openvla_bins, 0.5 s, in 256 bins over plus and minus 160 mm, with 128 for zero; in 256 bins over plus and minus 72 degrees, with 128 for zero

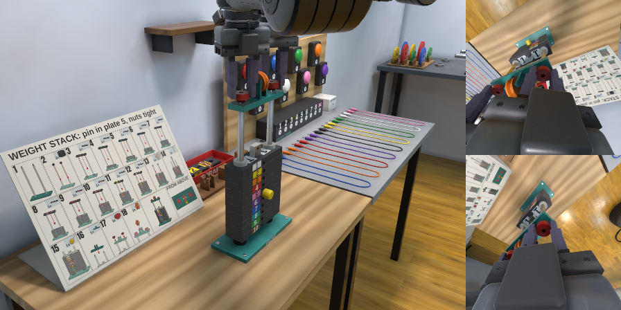R 85 -165 895, 0 92 40, 95 -12 29, 30. L 17 -127 808, 0 92 40, -95 12 -29, 30. Base. Camera 577, 0 -92 -40

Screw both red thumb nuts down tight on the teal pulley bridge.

128 128 128 128 128 128 108 128 128 128 128 127 128 121 128 128 128
